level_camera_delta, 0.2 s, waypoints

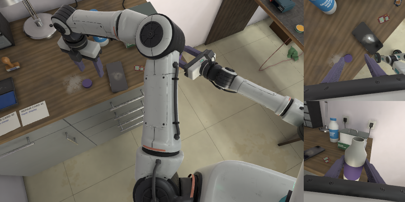R 118 676 523, -62 35 71, 75 0 66, 65. L -219 669 414, 1 100 0, 95 -1 -32, 72. Camera 765, 3 92 39, 100 -3 0

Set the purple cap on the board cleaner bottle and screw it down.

R500500500500500500492 L470512491500500501500
